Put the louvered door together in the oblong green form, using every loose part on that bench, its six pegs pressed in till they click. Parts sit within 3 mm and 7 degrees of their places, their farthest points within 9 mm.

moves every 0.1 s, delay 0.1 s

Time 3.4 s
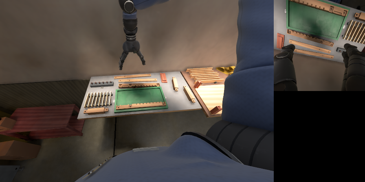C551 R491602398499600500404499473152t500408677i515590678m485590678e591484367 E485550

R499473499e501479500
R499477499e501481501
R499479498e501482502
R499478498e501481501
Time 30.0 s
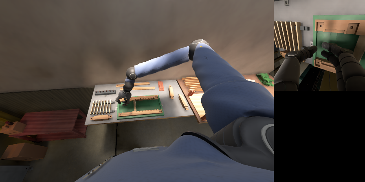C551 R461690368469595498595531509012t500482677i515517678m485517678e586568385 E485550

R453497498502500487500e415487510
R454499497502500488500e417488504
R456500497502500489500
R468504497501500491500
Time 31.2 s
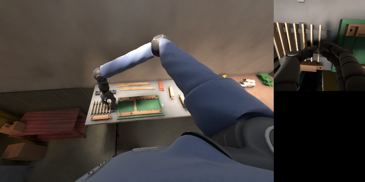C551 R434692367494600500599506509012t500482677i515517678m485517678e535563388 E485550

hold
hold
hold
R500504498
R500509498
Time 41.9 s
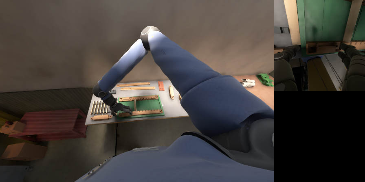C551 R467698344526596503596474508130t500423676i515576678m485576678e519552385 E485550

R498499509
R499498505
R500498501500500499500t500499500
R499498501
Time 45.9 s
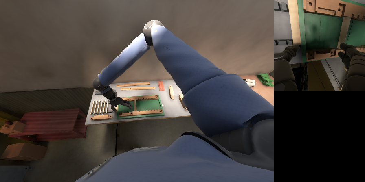C551 R467693352527596503596473508130t500423677i515576678m485576678e522546386 E485550

R500515494
R499509505
R499502512
R499499514
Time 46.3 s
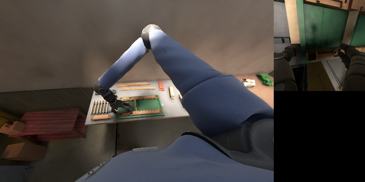C551 R467698351527596503596473508130t500423677i515576678m485576678e521550386 E485550

R498498514
R498498514
R497498514
R496499512
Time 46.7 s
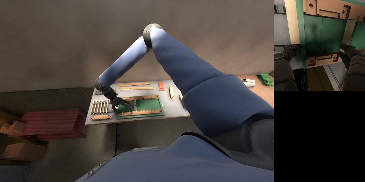C551 R466698358527596503596473508130t500423677i515576678m485576678e522549386 E485550

R495498510
R494498509
R493498508e497497500
R495499508
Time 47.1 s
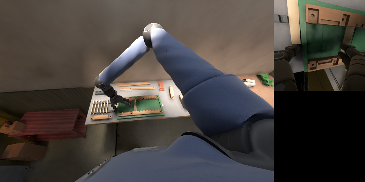C551 R464697362527596503596473508130t500423677i515576678m485576678e522549386 E485550

R497499508
R499500508
R499500509
R499500509
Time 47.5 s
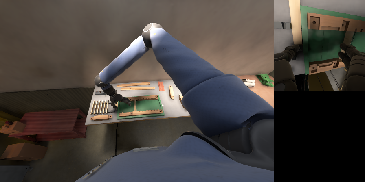C551 R464698367527596503596473508130t500423677i515576678m485576678e522548386 E485550

R499500509
R500499509
R500499509
R500499509
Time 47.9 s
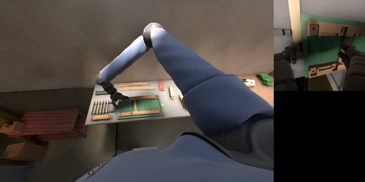C551 R464698371527596503596473508130t500423677i515576678m485576678e523548386 E485550

R500498508
R500494505
R499488502
R499481503
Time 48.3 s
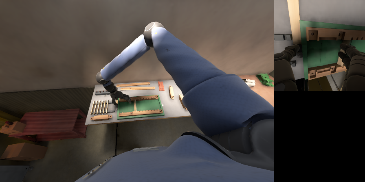C551 R464697374527596503596473508130t500423677i515576678m485576678e524548386 E485550

R498477507
R498477514
R498481518500500500500
R499489513
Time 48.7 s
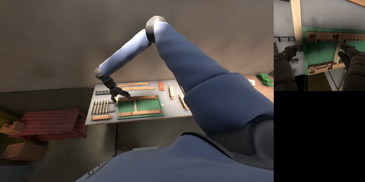C551 R463689379527596503596473508130t500423677i515576678m485576678e526542386 E485550

R499495505
hold
hold
R499497498t500504500i500495500m500496500
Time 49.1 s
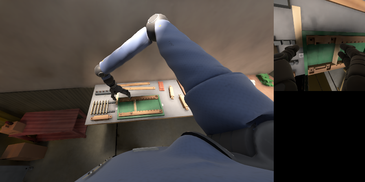C551 R463687381527596503596473508130t500423677i515576678m485576678e527540386 E485550

R499495498t500512500i500487500m500488500
R499493499i500487501m500488500
R499492499t500508500i500487501m500488500
R499492499t500504500i500488500m500488500e499493499
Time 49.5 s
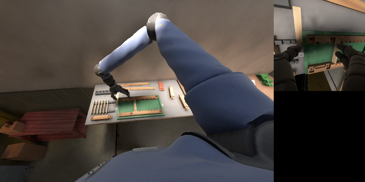C551 R463685381527596503596473508108t500434677i515563678m485565678e527539386 E485550

R499492499t500504500i500489500m500488500e499493499
R497492501500500501500t500506500i500489499m500488500e502497500
R495494503t500508499i500488493m500488495
R494498504500500502500t500509500i500488489m500488490
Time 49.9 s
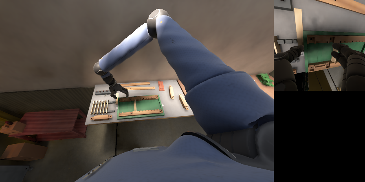C551 R462682382526597503596474508087t500440677i515549677m485550678e527536386 E485550

R492502505500500503500t500509500i500487484m500487483
R492504507500500503500t500511496i500489488m500488487
R491505506500500503500t500512491i500490494m500489493
R491504506500500504500t500512486i500498498m500497498
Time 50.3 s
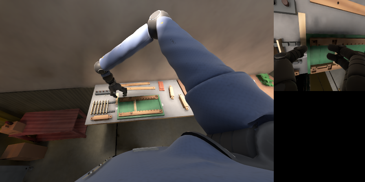C551 R459684385523597503597477508057t500453674i515532661m485533661e528537386 E485550

R491504506500500504500t500512486i500496499m500496499
R491505507500500504500t500510491i500497500m500497500
R491506507499500504500t500507496
R491505507499500505500t500499503i500499500m500499500
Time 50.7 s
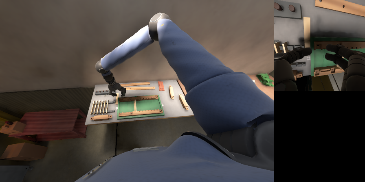C551 R456686388517598502598483509037t500468659i515528660m485528660e529539387 E485550

R491505507500501505500t500496503i500497499m500497499
R491505507500501504500t500501499i500499500m500499500
R491505506500500504500t500505497i500501500m500501500
R490505507500500504500t500505498m500501500
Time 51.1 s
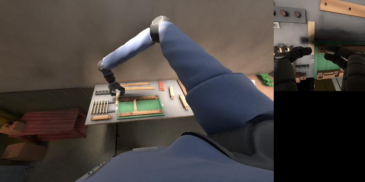C551 R452689392512599501599488508035t500468660i515526660m485526660e532542387 E485550

R491505507500500504500i500501500
R492505506500500504500
R492505506500500504500
R493505505500500504500
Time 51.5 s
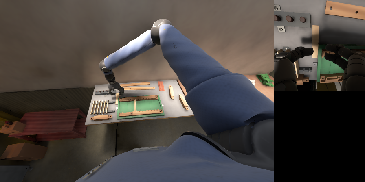C551 R448692395506600501599494508033t500471659i515527660m485527660e533545388 E485550

R494505504501500503500
R495505503501500503500
R495505502500500503500
R497504501
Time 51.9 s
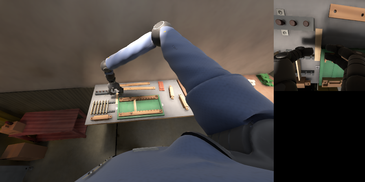C551 R446694397502600501600498508033t500471659i515527660m485527660e535547388 E485550

R497504501500500502500
R497503500
R499503500
R499502499
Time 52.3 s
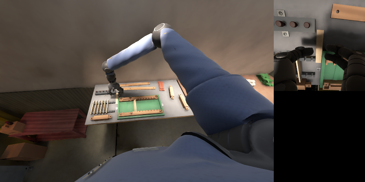C551 R445696398499600501600501508033t500471659i515527660m485527660e536550388 E485550

R499502499
hold
hold
hold
R500504501
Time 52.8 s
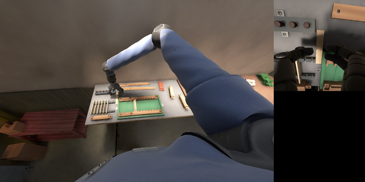C551 R445697398499600501600501508033t500471659i515527660m485527660e536550388 E485550

R499509503
R499511504
R499511504
R499511504
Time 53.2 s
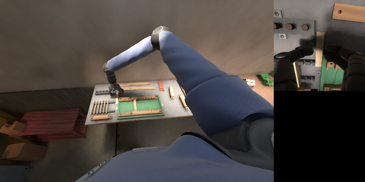C551 R445701400500600501600500508033t500471659i515527660m485527660e535553388 E485550

R499510503
R499509501
R500508500e496506499
R500508499
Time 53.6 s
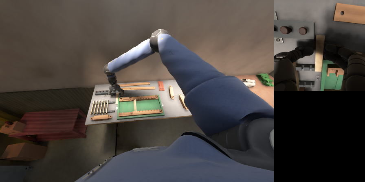C551 R445706401499600501600500508033t500471659i515527660m485527660e533556388 E485550

R499506499
R499504498500501500500
hold
hold
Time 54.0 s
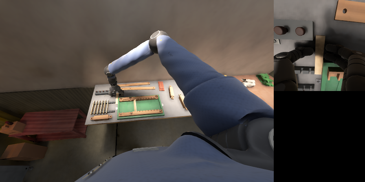C551 R445709401500600501600500507033t500471659i515527660m485527660e532558388 E485550

hold
Rt500508500i500492500m500492500
Rt500512500i500488500m500488500
Rt500511500i500489500m500489500
Rt500499499i500500499m500500499
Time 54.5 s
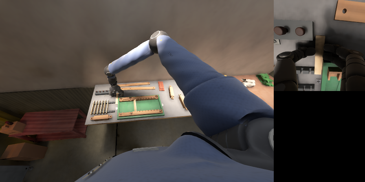C551 R445709401499600501600501507019t500478660i515520661m485520661e533558388 E485550

Rt500501496i500499497m500498497
Rt500504495i500497497m500496497
Rt500505496
Rt500507497i500495498m500494498
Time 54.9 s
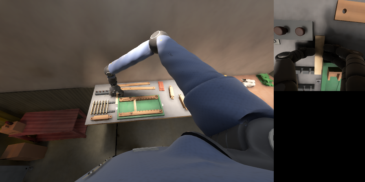C551 R445709401499600501600501507020t500478658i515520659m485520660e533558388 E485550

hold
Ri500494498
R499496499
R499492499
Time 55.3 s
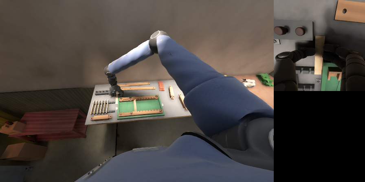C551 R445709401499600501600501507019t500478658i515520660m485520660e533558388 E485550

R499489499
R499488498
R500488498
R500488498
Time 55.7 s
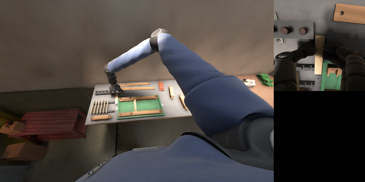C551 R445705401499600501600501507019t500478658i515520660m485520660e533556388 E485550

R500486497
R501482495
R506481487500500499500
R513484475500499496500
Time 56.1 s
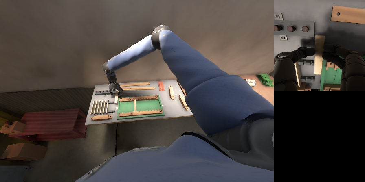C551 R445698400499600501600501507019t500478658i515520660m485520660e535552388 E485550

R518488464500499494500
R521491457501500493500
R522494455500500493500e495492499
R522495456500499493500e494493499
